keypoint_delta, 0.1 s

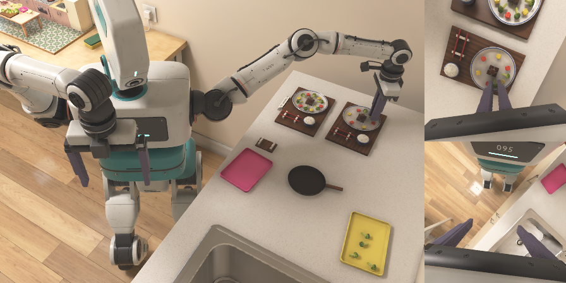R -219 713 551, 0 100 0, 100 0 2, 128. L 562 954 1018, 0 100 0, 5 0 100, 12. Base. Camera 991, 0 73 68, 100 0 0

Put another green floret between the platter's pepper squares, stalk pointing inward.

R500500500 L500502500501499515499499485 B500500500
